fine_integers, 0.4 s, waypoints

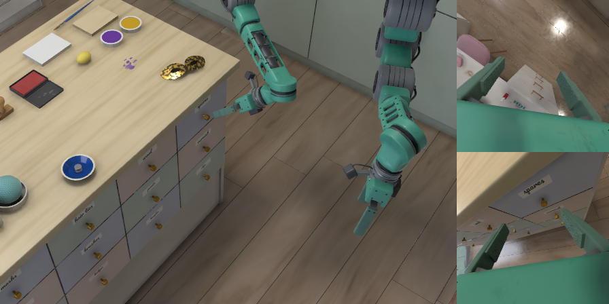R 166 -220 148, 24 -72 -65, -94 0 -35, 104. L 475 406 433, 22 -10 -97, -91 -37 -17, 104. Base. Camera 1396 652 1694, -53 -37 -76, -59 80 2
16635,-22049,14830,16861,-19724,11048,10386,47483,40601,43312,-25408,17329,-3753,10400,0,0,0

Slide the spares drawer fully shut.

done
